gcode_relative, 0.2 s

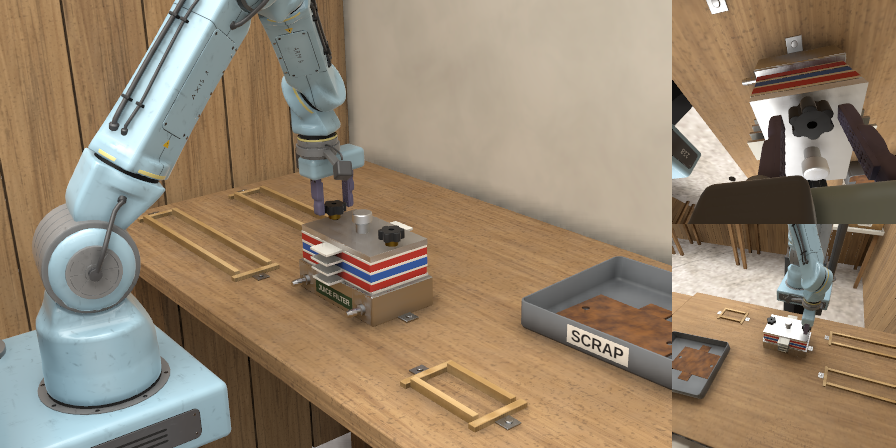R 495 134 140, 1 0 -100, 100 4 1, 47. Base. Camera -273 -1059 634, 52 78 -35, 82 -57 -5

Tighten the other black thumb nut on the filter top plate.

G91 G1 X2.9 Y-8.8 Z-0.3 A-0.1 B0.0 C22.8 S47.2
